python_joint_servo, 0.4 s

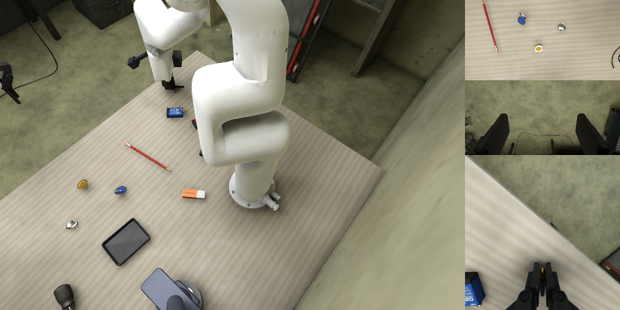R joints -36 18 22 134 -14 30 -43, 493 -433 26, 0 0 -100, 64 -77 0, 8. L joints 19 23 21 84 -8 75 -138, 530 -15 255, 0 0 -100, 0 100 0, 89. Camera -101 -55 757, 31 -37 -88, -76 -65 0
right.servo_j([-0.637, 0.318, 0.389, 2.332, -0.244, 0.529, -0.751])
right.gripper.move(0.008)
left.servo_j([0.338, 0.398, 0.375, 1.471, -0.148, 1.301, -2.417])
left.gripper.move(0.089)

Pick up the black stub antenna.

right.servo_j([-0.640, 0.304, 0.394, 2.332, -0.231, 0.541, -0.752])
right.gripper.move(0.000)
left.servo_j([0.337, 0.402, 0.373, 1.464, -0.136, 1.314, -2.397])
